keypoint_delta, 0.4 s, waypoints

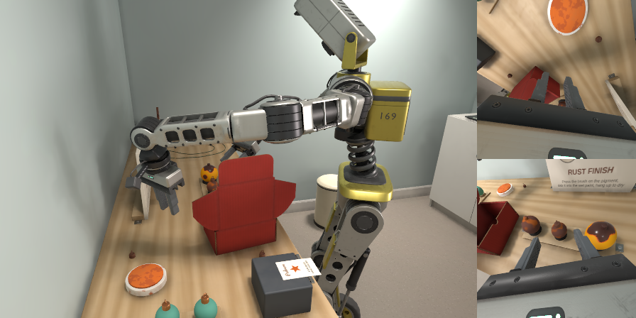R -42 464 1153, -67 53 -52, -61 0 79, 64. L -181 406 715, 10 98 18, -79 -3 61, 30. Base. Camera 585, 0 36 93, 100 1 0

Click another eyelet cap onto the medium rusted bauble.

R500499501 L591559420486493515504490553 B500500500
